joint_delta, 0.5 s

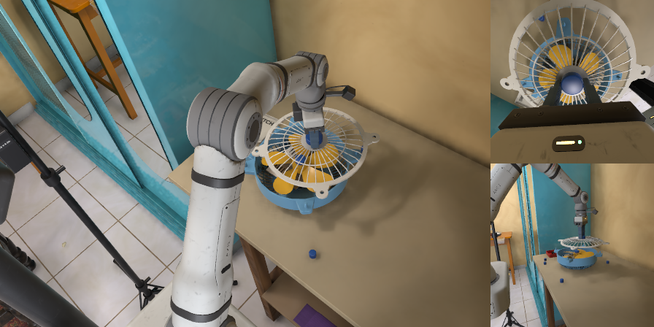R joints -18 31 92 0 56 63, 605 175 196, 1 0 -100, -71 -70 -1, 42. Torso joints 521. Camera 20 -334 1095, 36 51 -78, 68 -72 -16

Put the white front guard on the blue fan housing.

R460490516502495538490
